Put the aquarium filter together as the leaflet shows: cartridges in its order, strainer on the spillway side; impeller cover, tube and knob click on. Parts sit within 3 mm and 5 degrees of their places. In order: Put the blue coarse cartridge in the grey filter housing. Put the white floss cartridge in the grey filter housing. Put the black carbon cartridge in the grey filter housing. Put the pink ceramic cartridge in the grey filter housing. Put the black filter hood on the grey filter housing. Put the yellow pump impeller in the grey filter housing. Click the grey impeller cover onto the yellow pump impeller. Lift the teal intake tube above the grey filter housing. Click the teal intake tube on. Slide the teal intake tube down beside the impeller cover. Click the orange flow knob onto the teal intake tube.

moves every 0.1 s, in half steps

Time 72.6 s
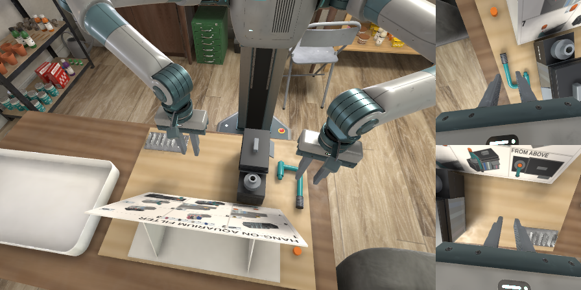C556 R476647343500600500402500518030e420552401 L561650318495600498404495527038e641580356

L502578502
L500546502
L499522504500498500500
hold
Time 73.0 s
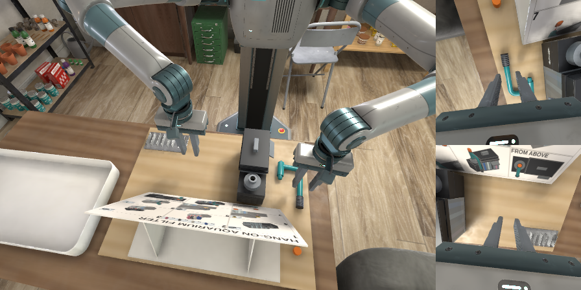C556 R476647343500600500402500518030e420552401 L561660318495600498403495523038e642586356

L500500502
hold
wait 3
L498498502
hold
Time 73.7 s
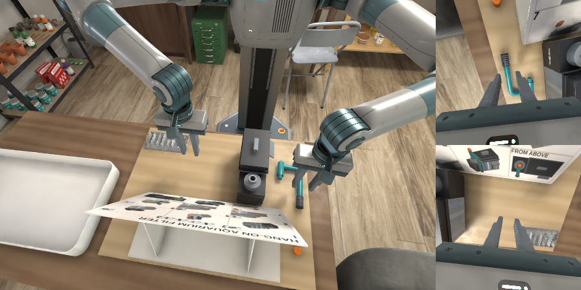C556 R476647343500600500402500518030e420552401 L561661318495600498403495523038e641586356

hold
hold
L502516502
L502536502500498500500
L504550501
